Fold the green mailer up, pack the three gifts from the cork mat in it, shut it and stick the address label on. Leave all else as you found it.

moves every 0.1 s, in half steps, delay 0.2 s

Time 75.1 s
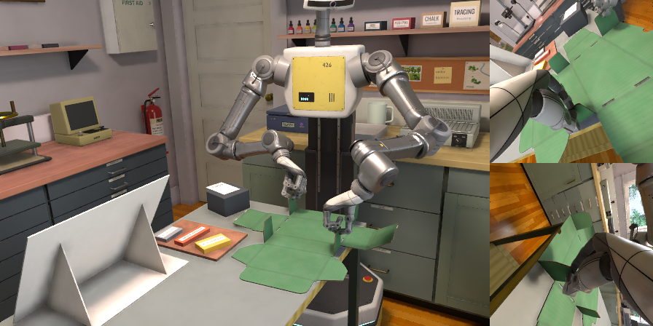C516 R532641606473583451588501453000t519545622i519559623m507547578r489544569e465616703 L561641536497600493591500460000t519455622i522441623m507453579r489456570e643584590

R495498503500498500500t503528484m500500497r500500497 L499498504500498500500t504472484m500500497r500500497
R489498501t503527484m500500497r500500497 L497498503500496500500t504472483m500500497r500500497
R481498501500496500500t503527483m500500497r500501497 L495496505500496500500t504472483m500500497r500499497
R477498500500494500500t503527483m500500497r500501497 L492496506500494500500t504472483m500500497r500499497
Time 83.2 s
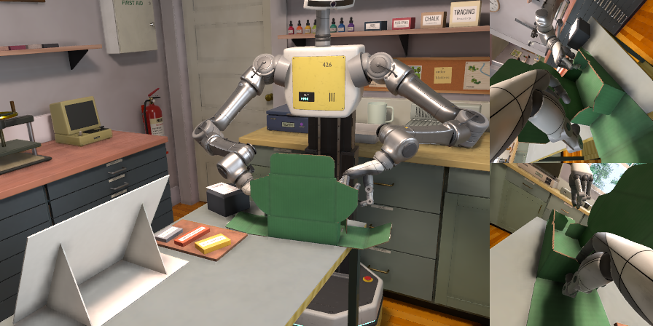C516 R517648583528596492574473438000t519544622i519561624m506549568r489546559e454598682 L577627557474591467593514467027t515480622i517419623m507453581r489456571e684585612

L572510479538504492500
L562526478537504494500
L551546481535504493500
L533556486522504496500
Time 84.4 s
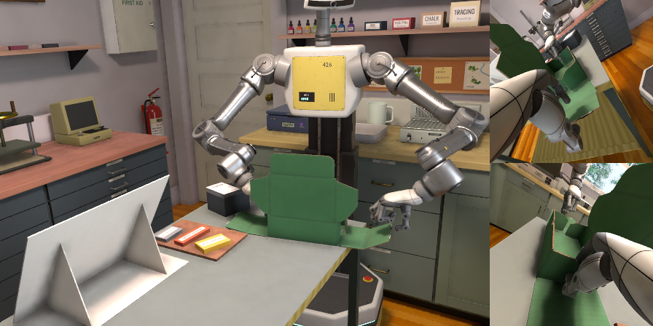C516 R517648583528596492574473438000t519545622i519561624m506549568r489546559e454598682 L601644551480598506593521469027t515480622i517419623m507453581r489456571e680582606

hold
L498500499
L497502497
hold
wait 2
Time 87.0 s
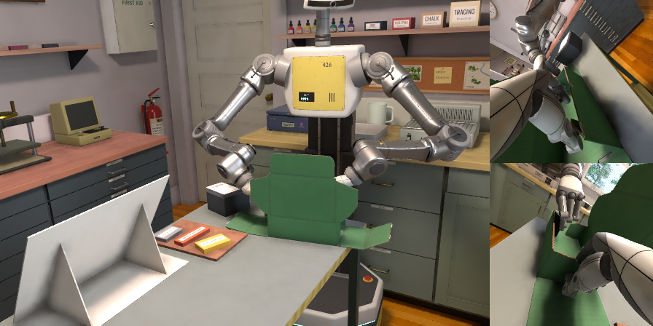C516 R517648583528596492574473438000t519545622i519561624m506549568r489546559e454598682 L555642576470593479589519460028t515480622i517419623m507453581r489456571e670597611

L515500467
L534494437t500499500
L546464440
L553438459
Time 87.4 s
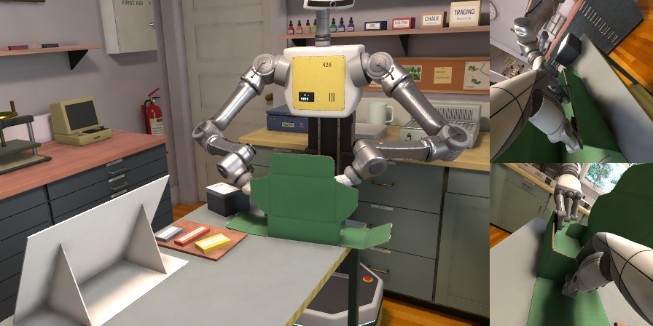C516 R517648583528596492574473438000t519545622i519561624m506549568r489546559e454598682 L556642574470593479589519460027t515480622i517419623m507453581r489456571e670597611

L564450464507500498500
L574478456514500494500
L580494452517500492500
L582500452519500493500
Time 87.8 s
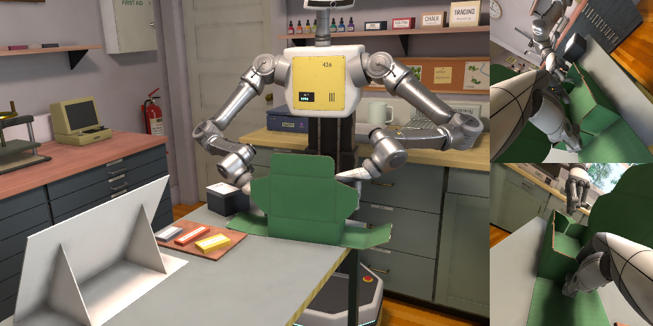C516 R517648583528596492574473438000t519545622i519561624m506549568r489546559e454598682 L567633566471593480590520460027t515480622i517419623m507453581r489456571e677586608

L580506452518500495500
L576512451516500494500
L568518457515500492500
L558522462514500494500
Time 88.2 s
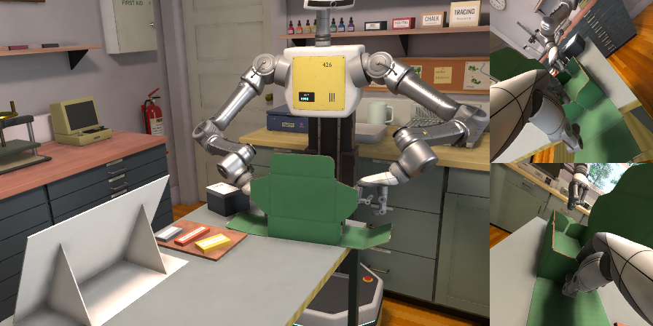C516 R517648583528596492574473438000t519545622i519561624m506549568r489546559e454598682 L586634555475597494590521463027t515479622i517419623m507453581r489456571e681579606

L543530471512500493500
L531534479510500494500
L518536488507500496500
L507532496507500496500
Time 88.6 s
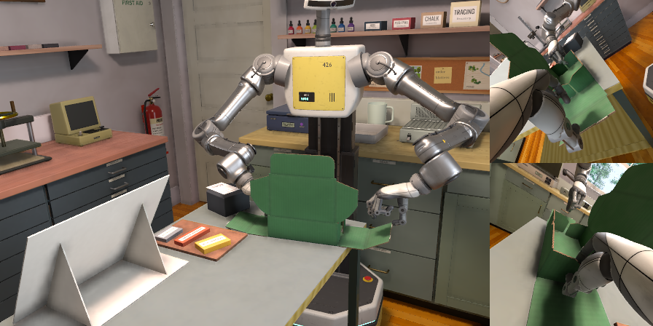C516 R517648583528596492574473438000t519545622i519561624m506549568r489546559e454598683 L598639547479598503591521465027t515479622i517419623m507453581r489456571e679579604

L502518501
L500506500
hold
hold
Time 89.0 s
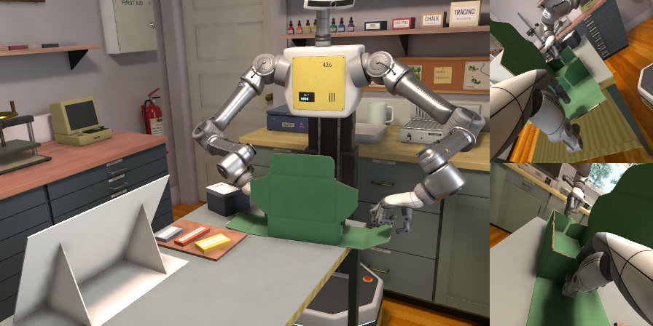C516 R517648583528596492574473438000t519545622i519561624m506549568r489546559e454598683 L600645547481598507592521466027t515479622i517419623m507453581r489456571e675581602

L496520499
L492542500
L484542504
L477526508
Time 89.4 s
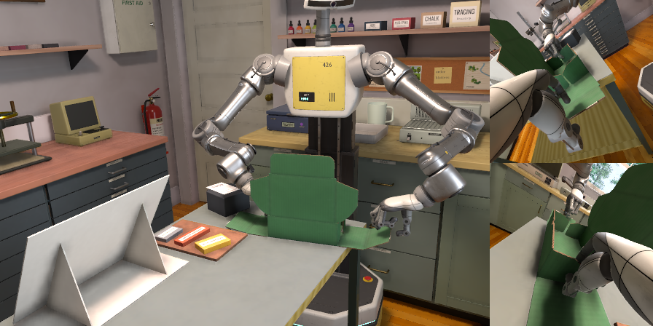C516 R517648583528596492574473438000t519545622i519561624m506549568r489546559e454598682 L600648546481598507592521466027t515479622i517419623m507453581r489456571e674582602

L463510515
L451498518
L451484518
L460470516
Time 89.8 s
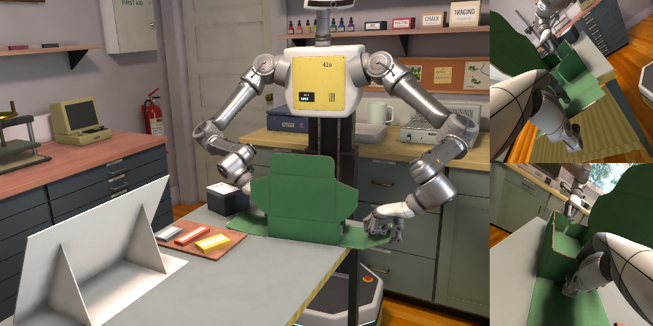C516 R517648583528596492574473438000t519545622i519561624m506549568r489546559e454598683 L593653548481598507592521466027t515479622i517419623m507453581r489456571e671586603

L467458514
L470452512e505480489
L472450511
L472448511
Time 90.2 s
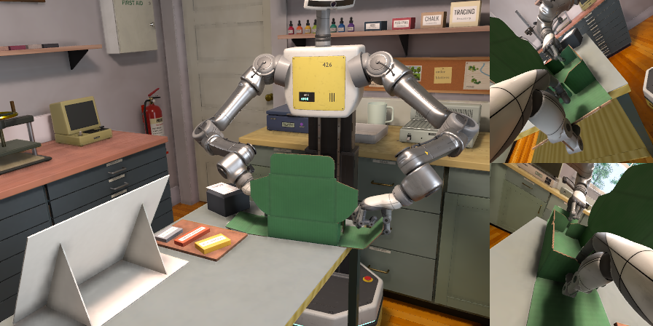C516 R517648583528596492574473438000t519545622i519561624m506549568r489546559e454598682 L586646551481598507592520466029t514481622i517419623m507453581r489456571e670585602

L468448512t500497500
L463450513
L458456515
L451458518
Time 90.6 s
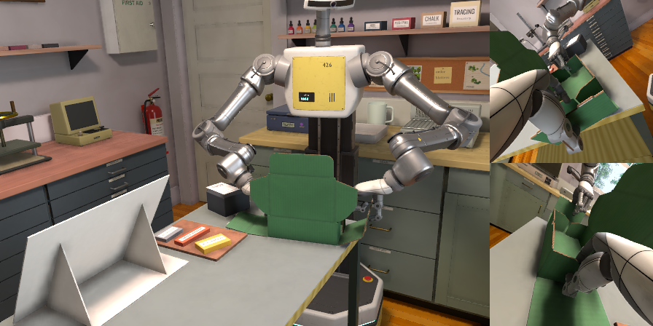C516 R517648583528596492574473438000t519545622i519561624m506549568r489546559e454598683 L579635554481598507592520466028t515481623i517419623m507453581r489456571e671581600

L447466520
L442476523t501497499
L435486524
L433494525t501495499
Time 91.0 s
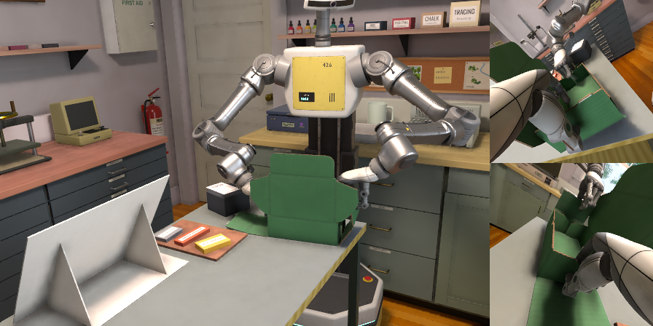C516 R517648583528596492574473438000t519545622i519561624m506549568r489546559e454598683 L571628557481598507592520466029t514481623i517419623m507453581r489456571e669579597

L431508524t501493499r500501500
L442512521t501493499
L493490504e497492495
L548468484t501496500
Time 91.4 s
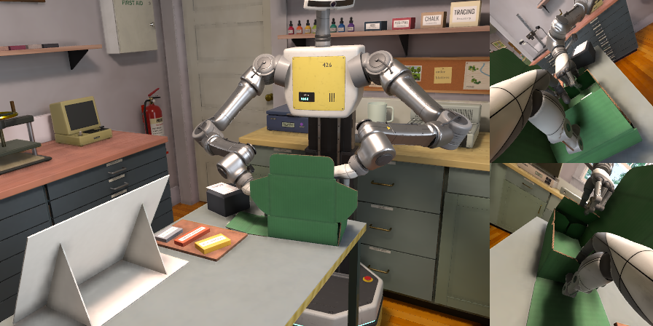C516 R517648583528596492574473438000t519545622i519561624m506549568r489546559e454598682 L555627563481598507592520465028t515480622i517419623m507453581r489457571e661581595

L583472471
L590494467t500500501
L589516464t500501500
L584524467t500502500
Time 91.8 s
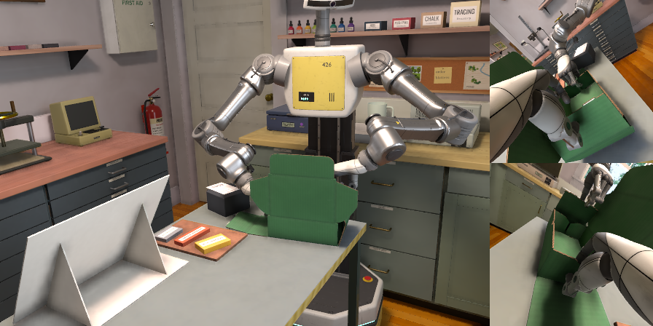C516 R517648583528596492574473438000t519545622i519561624m506549568r489546559e454598683 L566622559481598507592521466024t515476622i517419623m507453581r489457571e666578595

L576520471t500503500
L562508478
L537502487
hold
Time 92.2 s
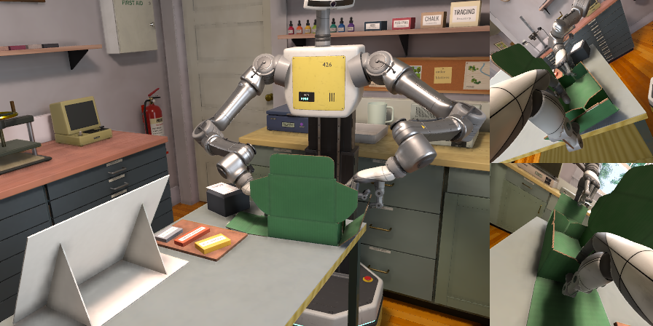C516 R517648583528596492574473438000t519545622i519561624m506549568r489546559e454598683 L581626553480598507591521466025t515478622i517419623m507453581r489457571e674576599

hold
hold
L509492498505500512500t500499500i500501500
L519482497510500525500t500495500i501506499m500500498r500499499
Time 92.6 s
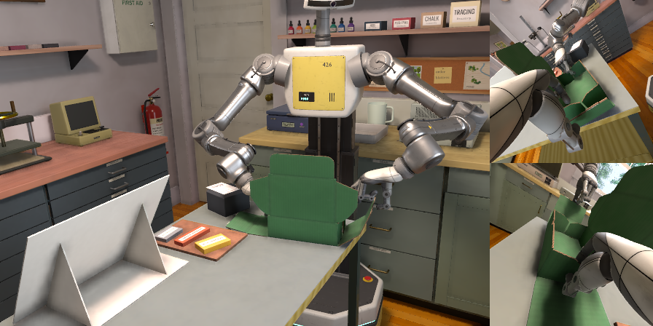C516 R517648583528596492574473438000t519545622i519561624m506549568r489546559e454598683 L586626551481598507592521466027t515479622i517419623m507453581r489457571e675576600

L524480496510500532500t500499500i500501500m499500500r500499500
L524482494510500530500t500496500i500504499m500500499
L533498493511494528500t500501500i500499500m500500501r500500501
L541512488511488528500e512524524
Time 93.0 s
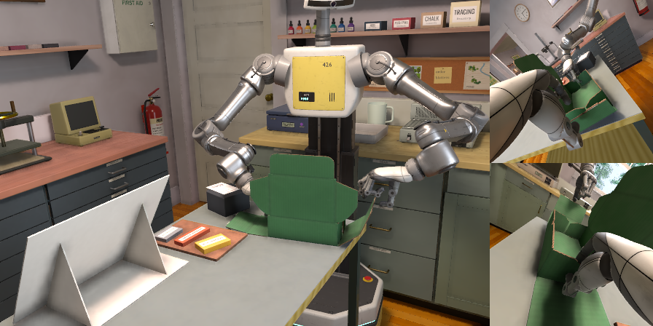C516 R517648583528596492574473438000t519545622i519561624m506549568r489546559e454598683 L589623551464592513586538467023t515477622i517422623m507453580r489456571e678578602

L545520488509484527500i500498501e511526526
L543522489509486527500
L522538496508492523500
L498556501505496518500
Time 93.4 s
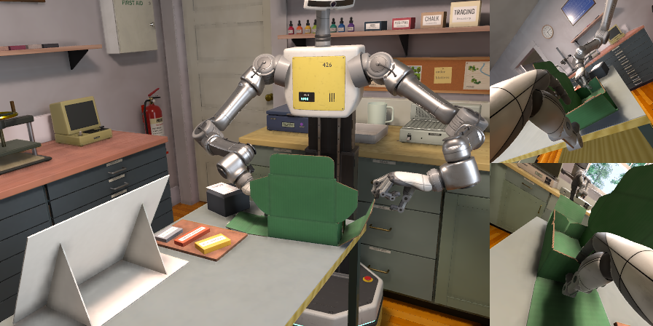C516 R517648583528596492574473438000t519545622i519561624m506549568r489546559e454598683 L597625548444582515579557478024t515477622i517422623m507453580r489456572e680583607

L484562504503500518500
L479558509504502516500
L454530514504506509500
L430500522501512502500e467510485
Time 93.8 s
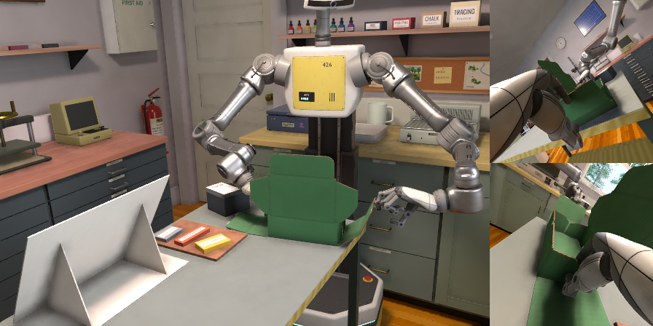C516 R517648583528596492574473438000t519545622i519561624m506549568r489546559e454598683 L597635548432572517569570482024t515477622i517421624m507453580r489456572e674592610

L418476527497516495500e476496481
L420468527496514491500e483492481
L424474527497508489500e487494486
L428486528496504486500
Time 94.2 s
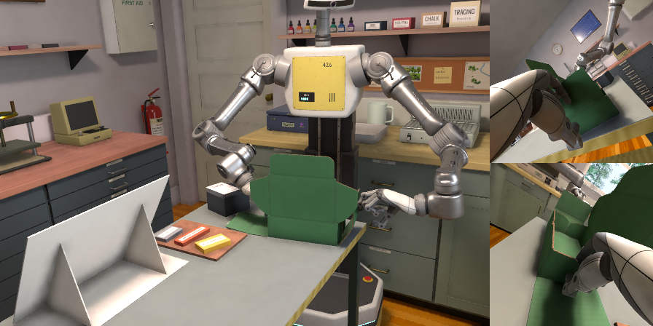C516 R517648583528596492574473438000t519545622i519561624m506549568r489546559e454598683 L583635553433571523567570476024t515477622i517421624m507453580r489456572e667595608

L435498525494500486500i499500500
L442508521494500486500t500498500i499501500
L460516518t500497500i500502500m500500499r500500499
L476518512499500496500t500494499i500504499m500500497r500500497
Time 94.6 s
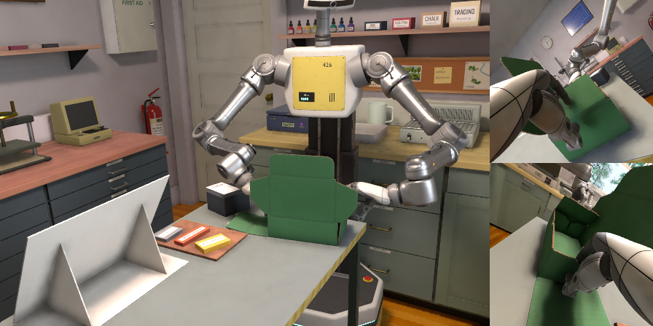C516 R517648583528596492574473438000t519545622i519561624m506549568r489546559e454598682 L569633559442578522573562472023t515477622i517424623m507453580r489456572e665594606

L488516507495498488500t500499500i500499501m500499500r500501500
L490514506491500479500t500498500i500502500m500500501r500500501
L490512506490500475500t500496500i500504500m500500499r500500499
L493510504491500473500m500500497r500500497e504470478
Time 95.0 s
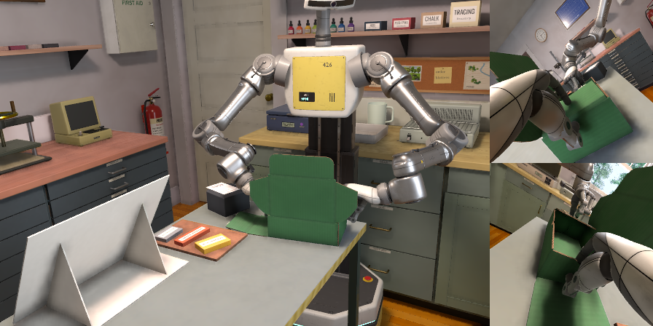C516 R517648583528596492574473438000t519545622i519561624m507549568r489546559e454598682 L565636560448583519578556471021t515476621i517424623m507453579r489457570e664594605

L495512505489500472500t500495500r500500497e502468478
L495512503489500472500t500495500i500502500m500500497r500499497
L495512503491500473500t500496500
L497514503491500473500t500496500
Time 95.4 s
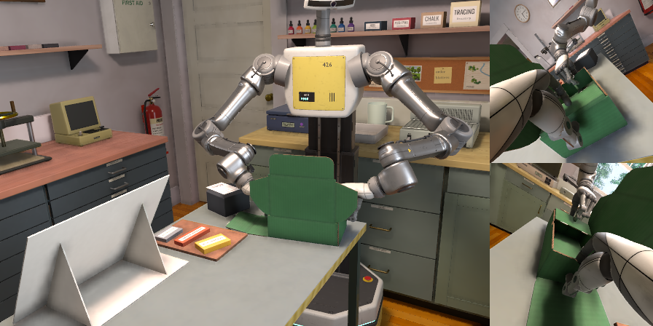C516 R517648583528596492574473438000t519545622i519561624m507549568r489546559e454598682 L564638560463592514586539468020t515476621i518426622m507453577r489457568e665588601

L498514501490500475500
L499514502490500475500r500500501
L500512500491500479500t500495499i500503500m500500501
L502512501493500481500t500496499
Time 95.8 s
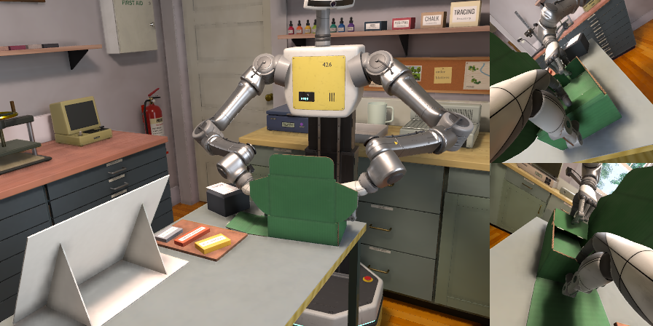C516 R517648583528596492574473438000t519545622i519561624m507549568r489546559e454598682 L564640560483598506592518466017t516474622i518428622m507453575r489455566e664583597

L504510499494500486500
L506510500496500486500t500496500
L507510498t500496500i500502500
L507508498500500494500t499497500i500503500
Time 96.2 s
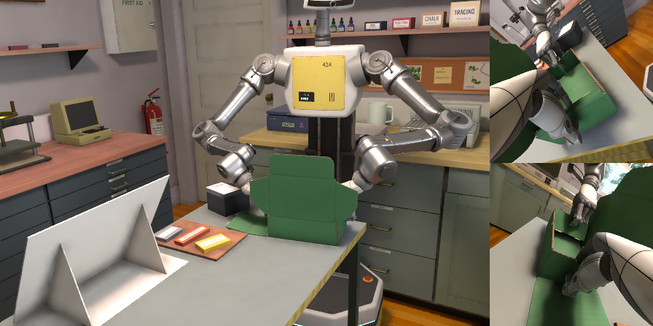C516 R517648583528596492574473438000t519545622i519561624m507549568r489546559e454598682 L565641560495600501594505465014t516472621i518429622m507453576r489455567e662581595

L507508498499500496500t499498500
L507506498499500496500t499498500i500504500
L505506497t499498500m500500501
L502506499t499498500
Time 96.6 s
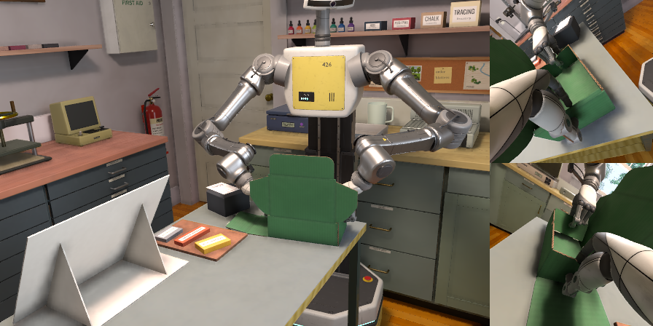C516 R517648583528596492573473438000t519545622i519561624m507549568r489546559e454598682 L566642560499600500594501465011t517469621i518430622m507453576r489455567e661580594

Lt499497500i500504500
Lt499497500
Lt500496499i501505499
Lt500494499i501506498
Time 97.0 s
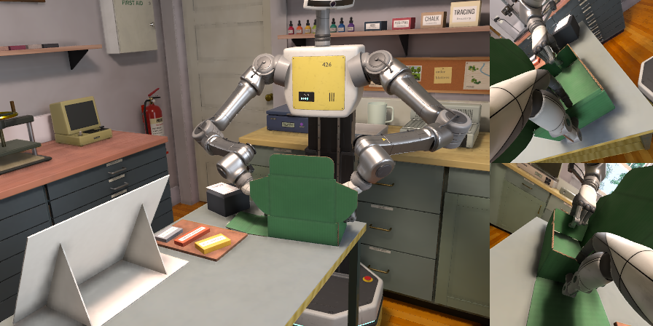C516 R517648583528596492573473438000t519545622i519561624m507549568r489546559e454598682 L566643560500600500594500465010t517468622i518432623m507453576r489455567e661580594

Lt500493499m500500499
Lt500493499i501507498
L502504499t500492498i501508497r500500499
Lt500491498
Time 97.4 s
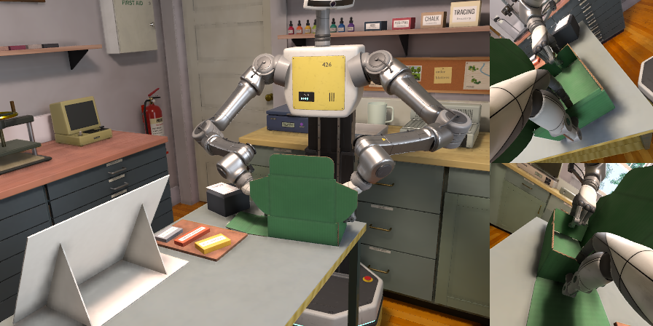C516 R517648583528596492573473438000t519545622i519561624m507549568r489546559e454598682 L566643560500600500594500465009t517468622i518433623m507453576r489455567e661580594

Lt500490498i502508497
Lt500489497i501508497m500501499
L502504499500500500500t500488497i501508497r500500499
Lt500487496i501507497m500501498
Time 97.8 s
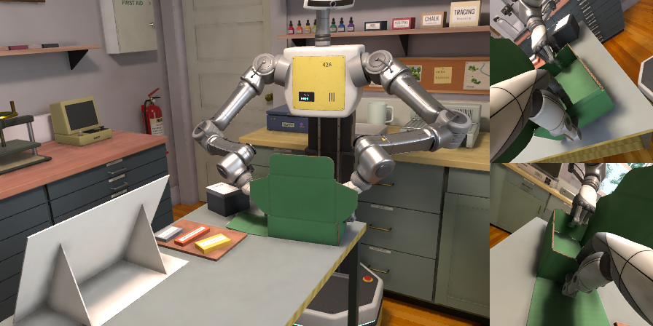C516 R517648583528596492574473438000t519545622i519561624m507549568r489546559e454598682 L566643560500600500594500465006t517467622i519437622m507452575r489455566e661580594

L502504499504500509500t500486496i501507497
L505506497509500521500t500486495i501508496
L505506497511500528500t500485495i501509496r500500499
L507508498513500528500t501484495i502509496m500501499
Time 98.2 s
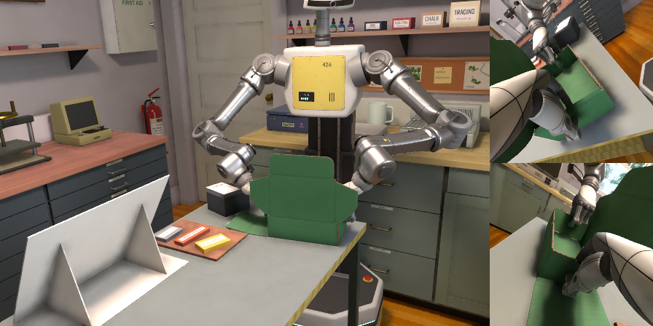C516 R517648583528596492574473438000t519545622i519561624m507549568r489546559e454598682 L566643560496600501593504464005t517467622i519438622m507452574r489455566e662581595

L507510498512500530500t501482494i502509495
L505512497513498528500t501485495i502507496m500501500
L502512499509498519500t500495499i500503499m500500501
Lt500501501i499500500m500500502
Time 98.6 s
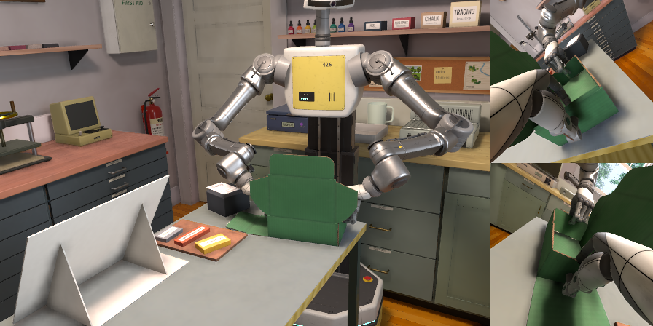C516 R517648583528596492574473438000t519545622i519561624m507549568r489546559e454598682 L566642560476597508590526465005t517466621i520438622m507451572r489456565e665585599

Lt499502500m500500502
Li500500499
Lt500502500i500499499
Lt500503500i500498499
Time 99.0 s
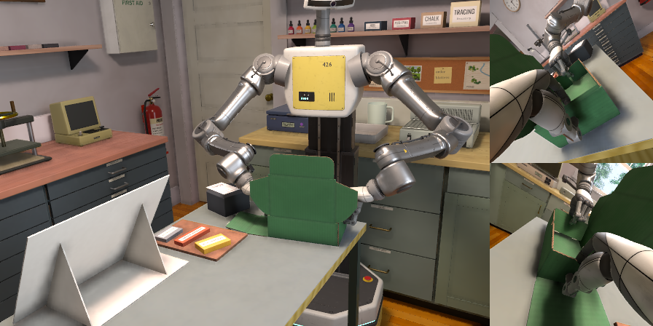C516 R517648583528596492573473438000t519545622i519561624m507549568r489546559e454598682 L566642560470595510589531467008t517468622i519437623m507451571r489456565e665587600

Lt499507500i499491500r500500502
Li498487501m500503507r500501504
L500510500502502501500i498487501m500501508r500501505
L500512500t500500501i499494501m499501509r500501504
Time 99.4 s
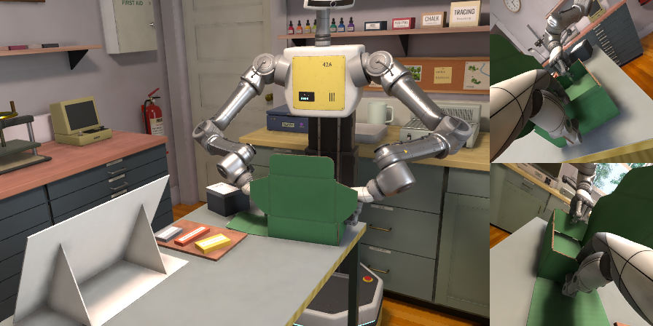C516 R517648583528596492574473438000t519545622i519561624m507549568r489546559e454598682 L566642560470595510589532467016t516473621i518431622m507451570r489456566e665587601

L498518501i500500501m499499510
L495522503m499499511r500500502
L493528504i500503500m500498512
L490532506i500502500m500502515
